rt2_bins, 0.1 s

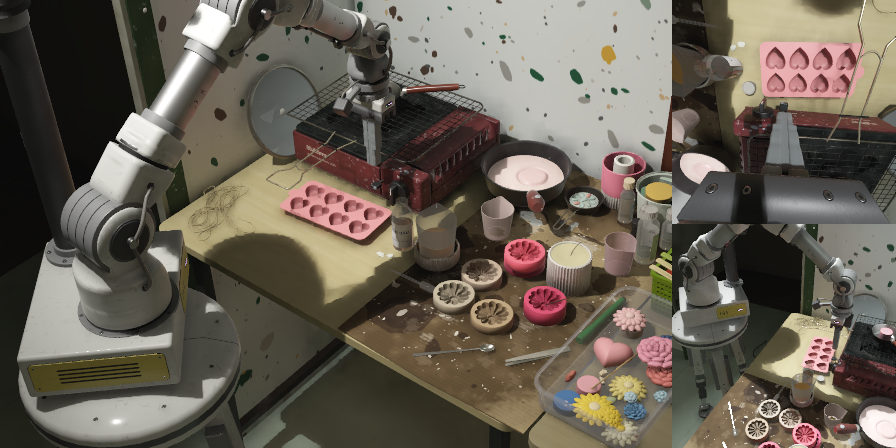R 418 400 116, 0 0 -100, -71 71 0, 0. Camera 328 -1160 1179, 1 79 -61, 100 -6 -7

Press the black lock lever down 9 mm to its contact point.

0 128 128 127 128 128 128 255
